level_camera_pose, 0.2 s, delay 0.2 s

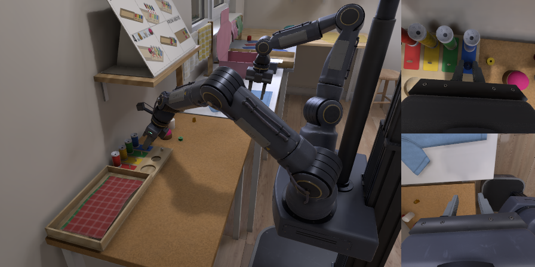R 239 513 1230, -9 100 3, 95 9 -29, 46. L -219 611 984, -48 87 15, 29 0 96, 20. Base. Camera 1405, -1 50 87, 100 1 0
R560628558491600503595509471046 L445653496452587515529500596020 B500500500

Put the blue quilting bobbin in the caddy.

L445653496453587515529500596031
